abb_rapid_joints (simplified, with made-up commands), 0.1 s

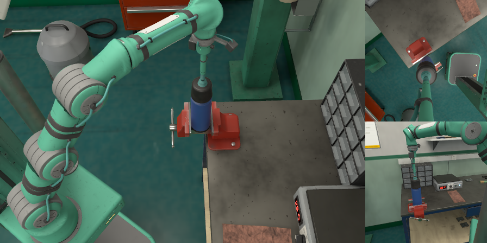R joints -76 35 -5 64 -32 104 -149, 214 613 334, 0 0 -100, 21 -98 0, 0. Torso joints 581. Camera 618 -16 1297, -33 41 -85, 81 59 -2
MoveAbsJ [-75.9,34.8,-4.8,64.1,-32.4,103.5,-148.7], v10, fine, tool0;
g_MoveTo 0.0;
Set_torso [581.4];

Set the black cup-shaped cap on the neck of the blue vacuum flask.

MoveAbsJ [-75.8,35.0,-4.2,64.5,-31.7,102.5,-147.4], v60, fine, tool0;
